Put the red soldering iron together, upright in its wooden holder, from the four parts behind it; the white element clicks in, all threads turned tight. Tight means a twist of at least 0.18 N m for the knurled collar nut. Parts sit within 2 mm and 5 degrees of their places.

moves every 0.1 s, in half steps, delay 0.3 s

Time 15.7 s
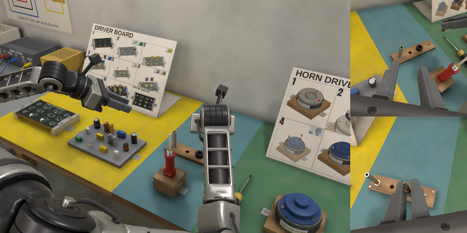C533 R525632439505567574600500493009e519626334 L468622447578556526532500405030e356612439

R414474449500488500500
R410494449500488502500
R429510457498490502500
R459524474498492500500
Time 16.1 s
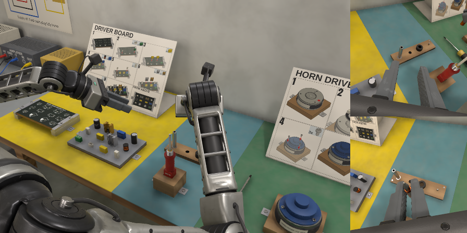C533 R511618430500567574600499501009e521625332 L468622447578556526532500405030e356612439

R482526491
R494514498
R498502500
hold
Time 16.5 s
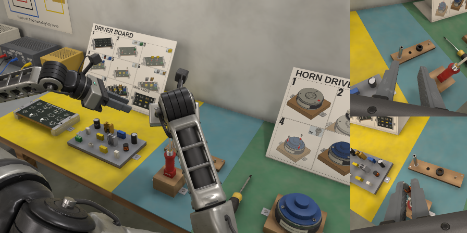C533 R498621423495567574600499508009e520629329 L468622447578556526532500405030e356612439

hold
R500502500502502502500
R500504500504502504500
R500510500
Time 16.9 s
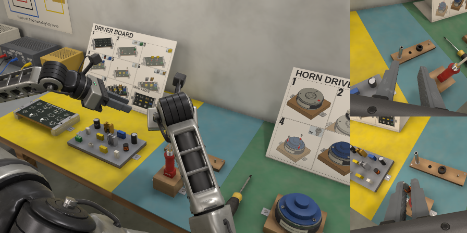C533 R498622422495567574600499508009e519629328 L468622447578556526532500405030e356612439

R500514500
R500510500
R500504500
hold
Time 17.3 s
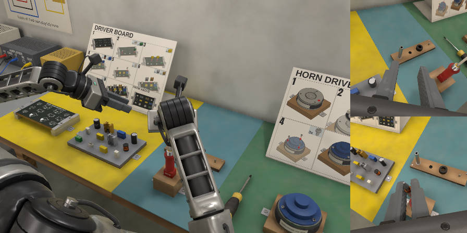C533 R498623422494566575600501507009e519630327 L468622447578556526532500405030e356612439

hold
R500508500
R500516500498500498500
R500522500
R500522500498498498500
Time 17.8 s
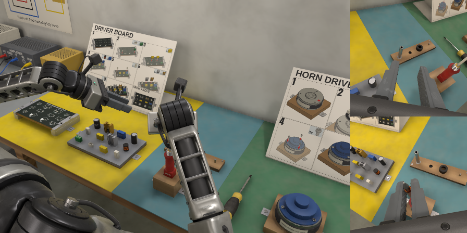C533 R498624423494566575600501507009e519631326 L468622447578556526532500405030e356612439

R498518500
R500512500
hold
hold
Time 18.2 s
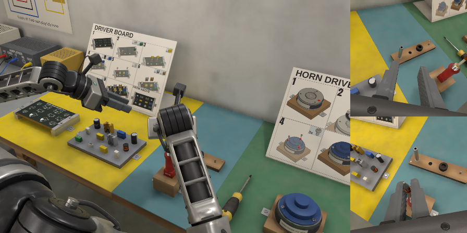C533 R498629423494567574600500508009e518632325 L468622447578556526532500405030e356612439

hold
R500500500500500500520
hold
hold
hold
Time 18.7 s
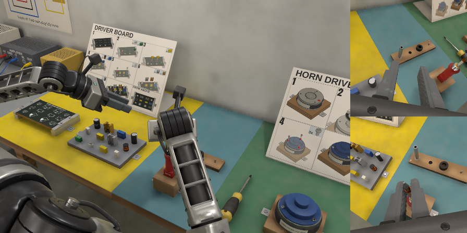C533 R498630423494567574600500508009e518632324 L468622447578556526532500405030e356612439

R500496494 L506504502500498500500
R501486484 L514512507500494502500
R505472468 L529524515498488504500
R512458452 L549538524498482506500
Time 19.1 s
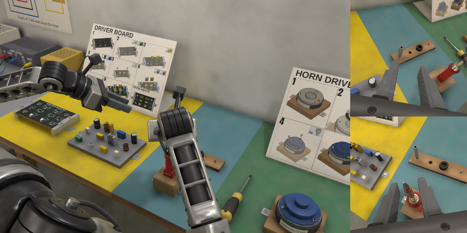C533 R498629422494567574600500508029e518632324 L468622447578556527532500405030e357612439

R534462451502498500500 L563550528496480508500
R565478462506496500500e516490441 L567554530496478508500
R589494473510496502500 L567556532498478508500
R597502479512494502500 L565556530498482506500
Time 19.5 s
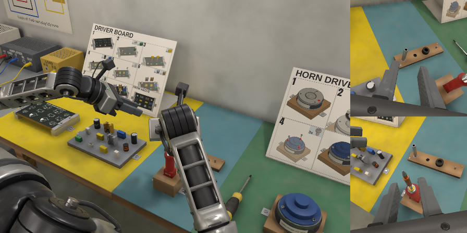C533 R501622413494566574600499508029e522629318 L478630452572560534543500410030e369617438

R597504483512494502500 L561558528498488504500
R593504485512496500500 L557556526500492504500
R579504487510496500500 L547548520500494502500
R554504490 L534534513
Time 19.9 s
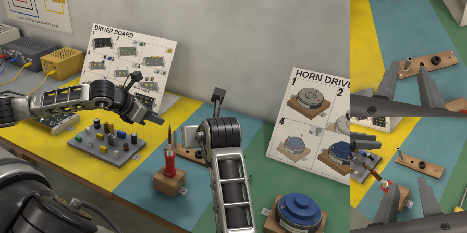C533 R522621408490560579599500513029e524627304 L493643458564564542555500416030e386621435

R528502495502498500500 L518520509
R510500498502500500500 L506508504
R502500500
hold
